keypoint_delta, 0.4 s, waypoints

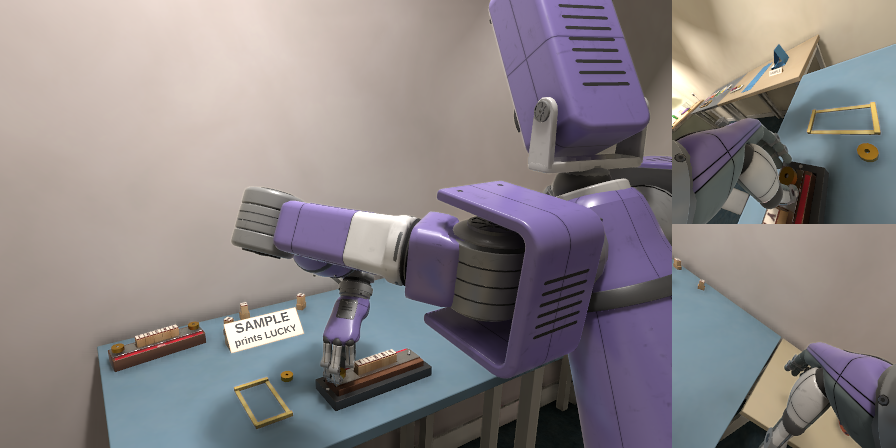R 457 377 1091, 0 100 0, -49 0 87, 96, tips 15 -12 123, 21 106 124, 4 106 125, -13 107 122. L -2 505 780, 0 100 0, 32 0 95, 31, tips 15 -24 124, 24 -69 125, 6 -70 125, -10 -40 66. Base. Camera 561, 0 27 96, 100 1 0

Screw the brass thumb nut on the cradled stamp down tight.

R500500500500500500500500500 L499492500471501505532501494t500500500i500500500m500500500r500500500
